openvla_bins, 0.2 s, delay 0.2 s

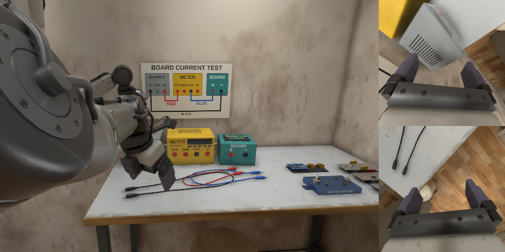R -91 123 534, 20 81 55, 86 13 -50, 94. L -228 -34 889, 13 92 38, -77 33 -54, 94. Base. Camera 402, 0 -97 -26

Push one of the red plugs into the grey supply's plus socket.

128 128 128 128 128 128 255 128 128 128 128 128 128 255 150 113 149
